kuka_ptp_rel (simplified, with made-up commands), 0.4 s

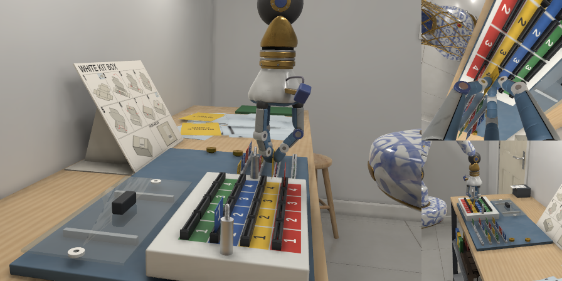R joints -38 22 -22 125 14 35 5, 405 116 124, 0 0 -100, 100 1 0, 0, tips 0 -8 146, 6 4 146, -6 4 146. Torso joints 521. Base. Camera 360 818 298, 21 -95 -21, -97 -22 2

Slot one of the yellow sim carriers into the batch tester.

PTP_REL {A1 -8.02, A2 6.11, A3 2.37, A4 -10.48, A5 0.08, A6 4.26, A7 11.70}
GRIP(0.6)
